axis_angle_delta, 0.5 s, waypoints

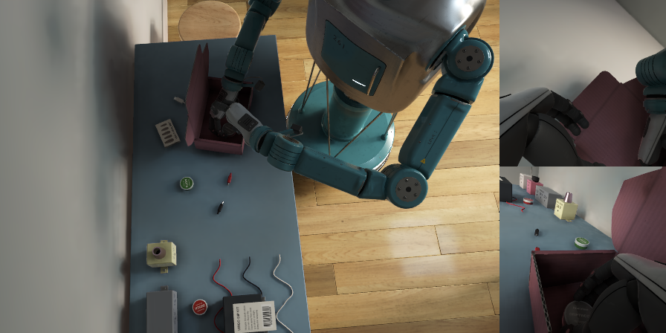R 472 -164 24, 11 40 -91, 99 -15 5, 35, tips 16 19 124, 21 67 125, 4 71 125. L 511 -116 222, 6 -56 -83, -3 83 -56, 52, tips 15 -13 125, 21 -80 126, 4 -80 125. Base. Camera 822 281 1221, -24 -25 -94, -70 71 -1

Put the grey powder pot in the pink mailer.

right position: 0.0 0.0 0.1; rotation: -0.47 0.70 -0.54 0.1; gripper: 4.0; thumb: 0.0 -0.3 0.0; index: 0.0 0.2 0.0; middle: 0.0 0.3 0.0
left position: 0.0 0.0 0.0; gripper: 5.2; thumb: 0.0 0.0 0.0; index: 0.0 0.0 0.0; middle: 0.0 0.0 0.0
base: 0.0 0.0 0.0
